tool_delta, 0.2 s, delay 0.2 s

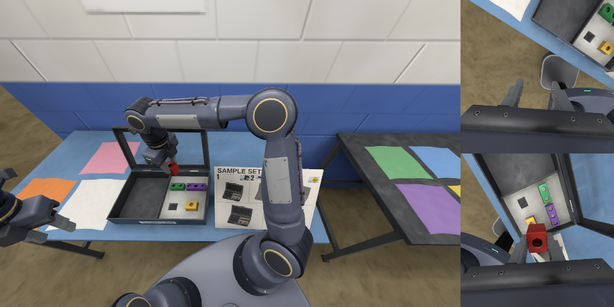R -218 453 334, 0 100 0, 32 0 95, 32. L -434 416 104, 0 100 0, 91 0 42, 50. Base. Head -24 49. Camera 748, 0 75 66, 100 0 0

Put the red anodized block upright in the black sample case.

R530457567501501476468 L500500500 B500500500
